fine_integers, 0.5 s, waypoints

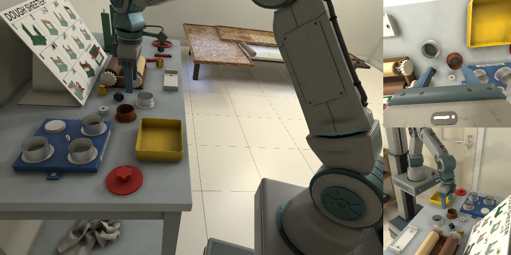R 595 -244 109, 1 1 -100, -27 96 0, 72. Base. Camera 323 329 438, 10 -79 -61, -97 -21 11
59537,-24414,10862,-4307,30983,61,7232,0,0,0

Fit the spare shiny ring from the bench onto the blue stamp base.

57677,-30541,7552,-2661,31225,141,7232,2,0,-3
